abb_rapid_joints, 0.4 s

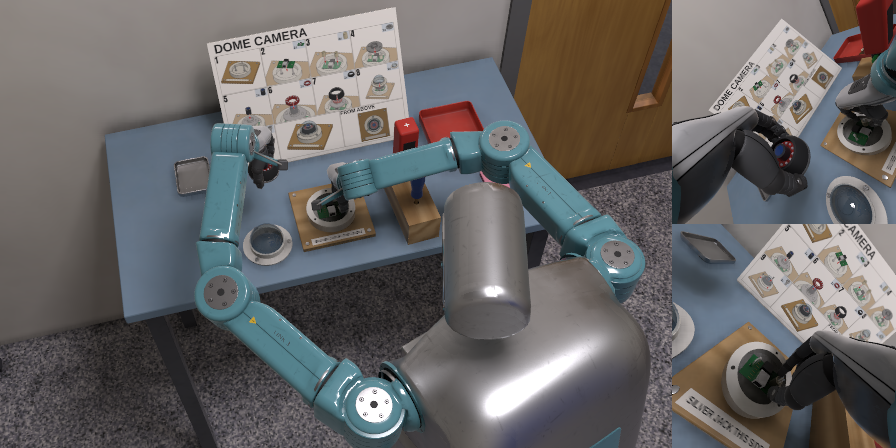R joints 103 8 -99 78 56 -82 93, 621 -25 43, 0 0 -100, 95 -32 0, 10, tips 15 29 124, 15 64 126, 6 44 74. L joints 107 23 -75 62 86 -70 0, 678 117 193, 0 0 -100, -78 62 0, 55, tips 15 -11 124, 24 -82 126, 6 -81 125. Torso joints 225. Base. Camera -343 524 1487, 51 -28 -81, -53 -85 -4
T_ROB_R: MoveAbsJ [102.9,8.1,-98.8,78.0,55.9,-82.3,93.2], vmax, fine, tool0;
T_ROB_R: g_MoveTo 10.0;
T_ROB_R: Set_thumb [15.0,29.0,124.3];
T_ROB_R: Set_index [15.1,64.4,125.6];
T_ROB_R: Set_middle [6.1,43.6,74.0];
T_ROB_L: MoveAbsJ [106.7,23.5,-74.8,61.6,85.9,-70.3,-0.5], vmax, fine, tool0;
T_ROB_L: g_MoveTo 55.3;
T_ROB_L: Set_thumb [15.5,-11.0,124.4];
T_ROB_L: Set_index [23.9,-81.9,125.8];
T_ROB_L: Set_middle [6.0,-80.9,124.9];
Set_torso [225.4];
Set_base [0.0,0.0,0.0];

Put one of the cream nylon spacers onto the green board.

T_ROB_R: MoveAbsJ [105.5,8.3,-98.4,78.4,58.3,-83.3,92.4], vmax, fine, tool0;
T_ROB_R: g_MoveTo 10.5;
T_ROB_R: Set_thumb [15.1,28.7,124.3];
T_ROB_R: Set_index [14.8,64.8,125.7];
T_ROB_R: Set_middle [6.1,43.6,74.1];
T_ROB_L: MoveAbsJ [106.8,23.5,-74.8,61.6,85.9,-70.4,-0.4], vmax, fine, tool0;
T_ROB_L: g_MoveTo 40.6;
T_ROB_L: Set_thumb [15.8,-26.3,123.3];
T_ROB_L: Set_index [23.0,-74.6,125.1];
T_ROB_L: Set_middle [6.0,-72.3,123.3];
Set_base [-0.1,-0.1,0.0];
